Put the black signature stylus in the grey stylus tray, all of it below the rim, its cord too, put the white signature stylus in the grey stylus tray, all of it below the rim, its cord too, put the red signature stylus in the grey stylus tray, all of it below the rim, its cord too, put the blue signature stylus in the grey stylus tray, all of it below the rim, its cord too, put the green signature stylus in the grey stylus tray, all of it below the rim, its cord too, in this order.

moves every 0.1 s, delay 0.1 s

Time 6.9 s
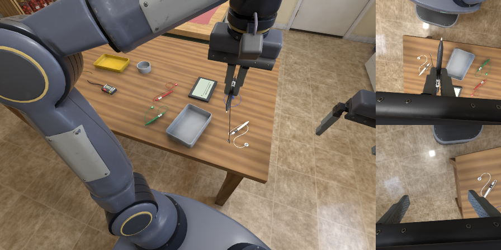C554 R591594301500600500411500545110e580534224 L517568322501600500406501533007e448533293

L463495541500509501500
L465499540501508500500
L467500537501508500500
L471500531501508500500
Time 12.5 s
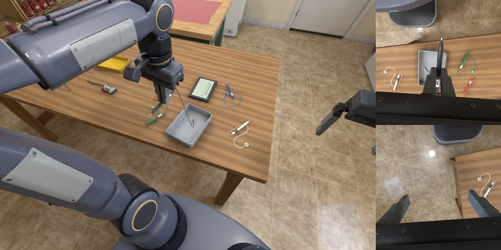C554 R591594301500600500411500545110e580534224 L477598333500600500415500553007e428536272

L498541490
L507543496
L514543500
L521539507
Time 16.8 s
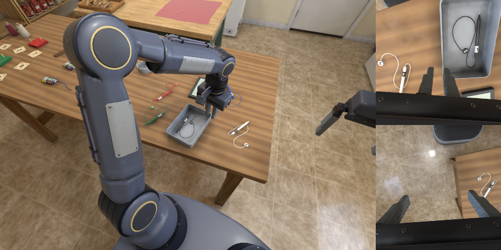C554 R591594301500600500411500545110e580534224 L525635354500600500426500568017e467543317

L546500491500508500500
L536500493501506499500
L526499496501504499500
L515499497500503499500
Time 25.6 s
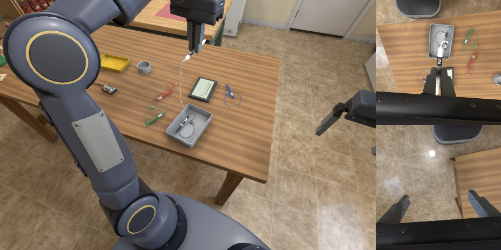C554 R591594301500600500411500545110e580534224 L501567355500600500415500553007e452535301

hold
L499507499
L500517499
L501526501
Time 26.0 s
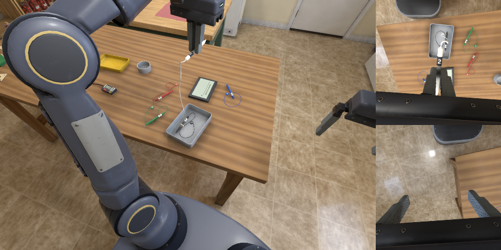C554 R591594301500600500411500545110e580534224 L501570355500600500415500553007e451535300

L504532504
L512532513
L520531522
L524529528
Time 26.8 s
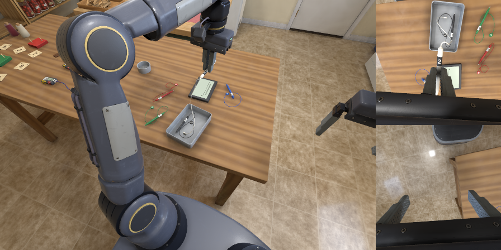C554 R591594301500600500411500545110e580534224 L515596372500600499415500553007e464542315

L501541509
L491543502
L485542499
L479538492
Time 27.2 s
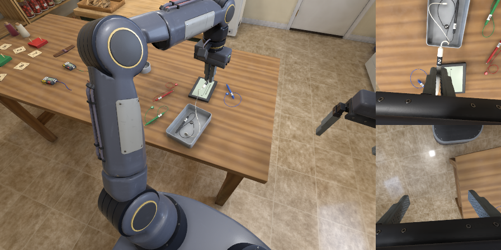C554 R591594301500600500411500545110e580534223 L514615376500600500415500553007e462544319

L475533484
L475530475
L479528469
L485525465
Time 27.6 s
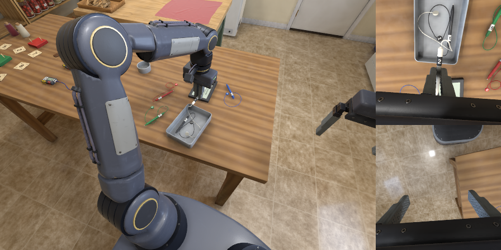C554 R591594301500600500411500545110e580534223 L504630368500600500415500553007e455541313

L490523462
L494522463
L497522469
L500523477
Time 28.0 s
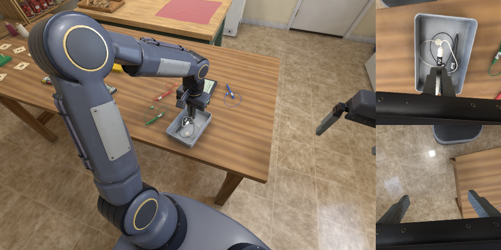C554 R591594301500600500411500545110e580534224 L501641353500600500415500553007e452539309

L502522485
L502520493
L502517497
L501511499
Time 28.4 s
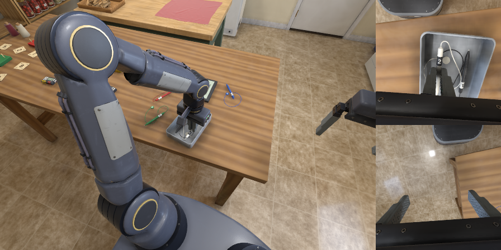C554 R591594301500600500411500545110e580534224 L501651348500600500415500553007e455540312

L500507499
hold
hold
hold
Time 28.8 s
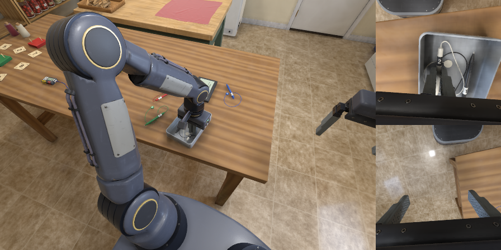C554 R591594301500600500411500545110e580534224 L502653348500600500415500553007e456541313

hold
hold
hold
hold
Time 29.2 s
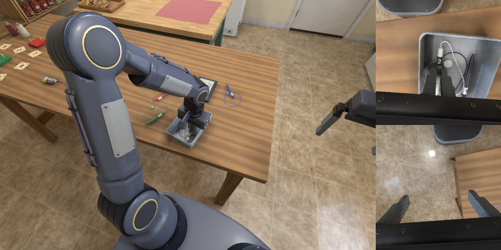C554 R591594301500600500411500545110e580534224 L502653348500600500415500553007e456541313

hold
hold
hold
hold
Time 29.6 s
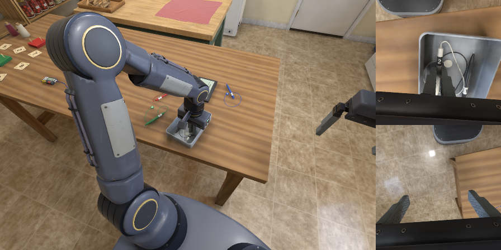C554 R591594301500600500411500545110e580534224 L502653348500600500415500553007e456541313

hold
hold
hold
hold
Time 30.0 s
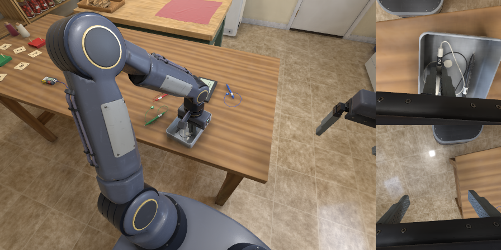C554 R591594301500600500411500545110e580534224 L502653348500600500415500553007e456541313

hold
hold
hold
hold
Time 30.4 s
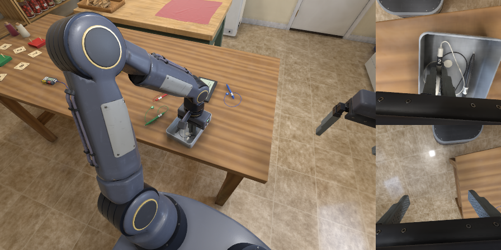C554 R591594301500600500411500545110e580534224 L502653348500600500415500553007e456541313

hold
L499500500500500500510
hold
hold
L500499499
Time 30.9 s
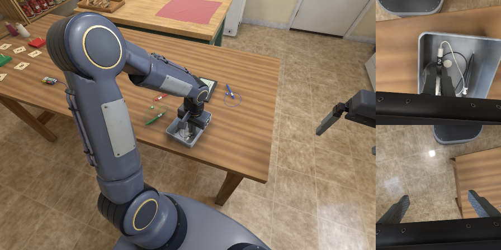C554 R591594301500600500411500545110e580534224 L501653348500600500415500553007e456541313

hold
hold
hold
hold
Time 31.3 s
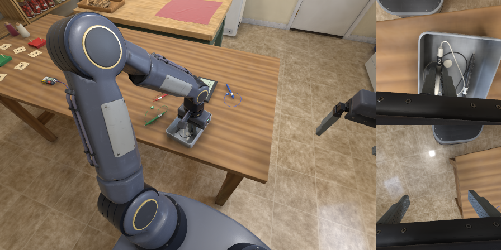C554 R591594301500600500411500545110e580534224 L502653348500600500415500553017e456541313

hold
hold
hold
L500493499
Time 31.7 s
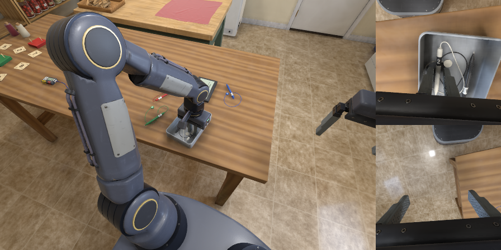C554 R591594301500600500411500545110e580534224 L502653348500600500415500553017e456541313

L499485499
L498473501
L496465504500501500500
L491466511500502500500
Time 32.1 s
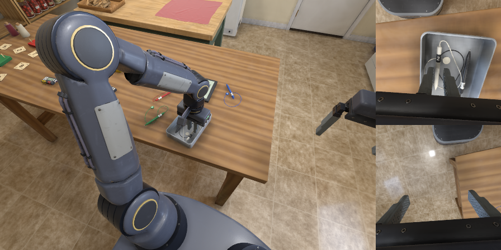C554 R591594301500600500411500545110e580534224 L501645348500600500415500553017e452538308

L485473519500504500500
L478483528500505500500
L472493535500506500500
L468498540500507500500
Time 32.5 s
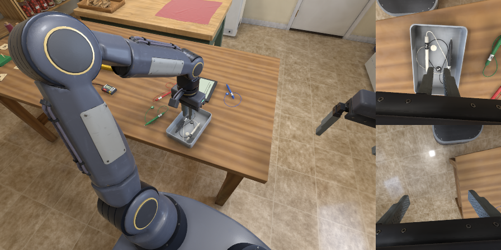C554 R591594301500600500411500545110e580534224 L494635358500600500419500558017e448538307

L466500543500508500500
L466500544501508500500
L466500543501508501500
L467499542501508501500
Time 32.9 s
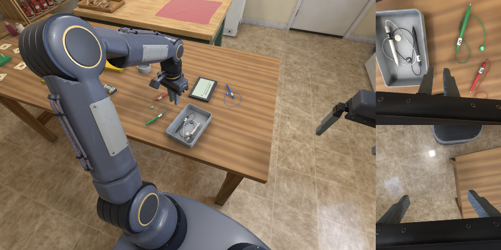C554 R591594301500600500411500545110e580534224 L479635377500600500426500568017e447543315

L469499539500507500500
L474499534500506500500
L479500527501505500500
L486500517501503500500
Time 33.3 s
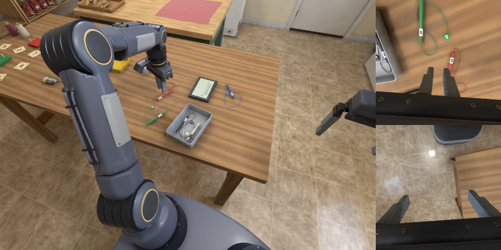C554 R591594301500600500411500545110e580534223 L467635394500600499434501575017e446550324

L491499510
L497498504501501501500
L499499501
L500500499500500500500
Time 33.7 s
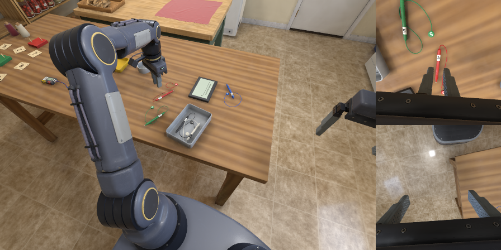C554 R591594301500600500411500545110e580534223 L463635398500600500436500577017e446551326

hold
L501501499500500500511
L504508502
L509519506
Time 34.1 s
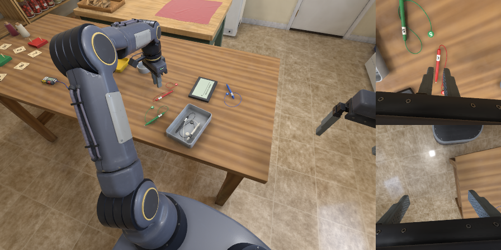C554 R591594301500600500411500545110e580534223 L464636398500600500436500577018e447552327

L514529512
L517534514
L514532511
L507526505
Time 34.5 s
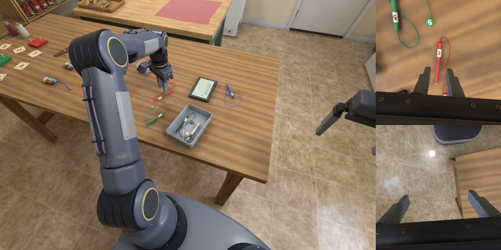C554 R591594301500600500411500545110e580534224 L470649404500600499436500577028e451560335

L502517501
L501509500
hold
L500500499
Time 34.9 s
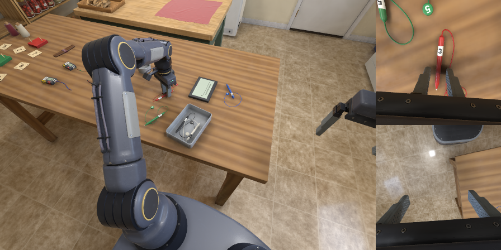C554 R591594301500600500411500545110e580534223 L471656405500600500436500576028e452562337

hold
hold
L500499499500500500472
hold
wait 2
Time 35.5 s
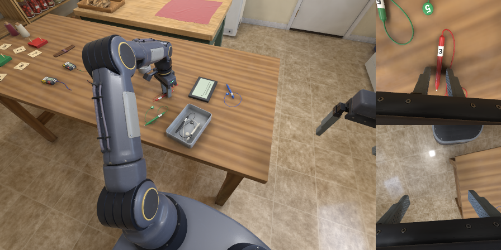C554 R591594301500600500411500545110e580534223 L471656405500600500436500576026e452562337

hold
hold
hold
hold
L500492500
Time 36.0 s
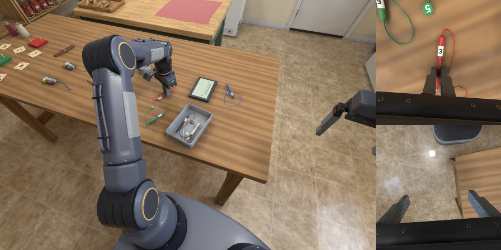C554 R591594301500600500411500545110e580534223 L471656405500600500436500576007e452562337

L501484500
L506472499
L511463498500499500500
L515455499500498500500
